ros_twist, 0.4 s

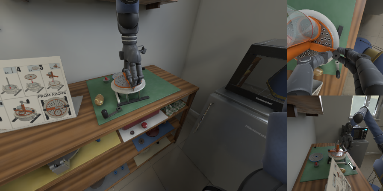R 582 -49 142, 0 1 -100, -91 -41 -1, 13, tips 0 -19 176, 15 15 177, -15 18 178. Base. Camera 140 -21 387, 78 -15 -61, -20 -98 0

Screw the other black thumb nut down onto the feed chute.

twist: {linear: {x: -0.003, y: -0.004, z: 0.000}, angular: {x: 0.00, y: 0.02, z: -1.74}}
gripper: {position: 0.000}
thumb: {thumb_x: 0.000, thumb_y: 0.000, thumb_z: 0.000}
index: {index_x: 0.000, index_y: 0.000, index_z: 0.000}
middle: {middle_x: 0.000, middle_y: 0.000, middle_z: 0.000}
cmd_vel: {linear: {x: 0.000, y: 0.000}, angular: {z: 0.000}}
